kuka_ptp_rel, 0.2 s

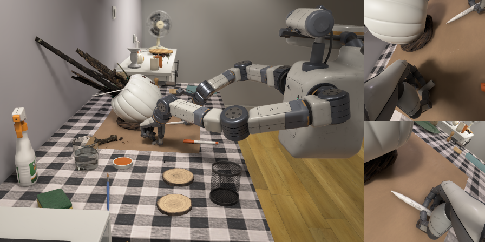R joints 78 73 -92 116 -137 93 -53, 427 -367 -3, 18 1 -98, 24 -97 3, 1, tips 18 32 106, 19 54 107, 6 43 72, -10 40 64, -21 39 58. L joints 74 -5 -72 45 75 -54 -14, 556 -135 0, 1 -3 -100, -53 85 -3, 4, tips 18 -31 107, 18 -57 109, 6 -44 72, -10 -40 64, -22 -39 58. Torso joints 406. Camera 539 1021 507, -7 -94 -33, -100 6 3

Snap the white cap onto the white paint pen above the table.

R: GRIP(0.0)
R: SET_index({index_x 0.1, index_y -1.1, index_z 0.0})
R: SET_middle({middle_x 0.0, middle_y 0.1, middle_z -2.5})
R: SET_ring({ring_x 0.0, ring_y 0.0, ring_z -2.4})
R: SET_little({little_x 0.4, little_y 0.0, little_z -1.9})
L: PTP_REL {A1 0.03, A2 -0.03, A3 0.02, A4 -0.07, A5 0.02, A6 -0.02, A7 -0.04}
L: GRIP(0.0)
L: SET_middle({middle_x 0.1, middle_y -0.1, middle_z -2.5})
L: SET_ring({ring_x 0.0, ring_y 0.0, ring_z -2.5})
L: SET_little({little_x 0.9, little_y -0.5, little_z -1.9})
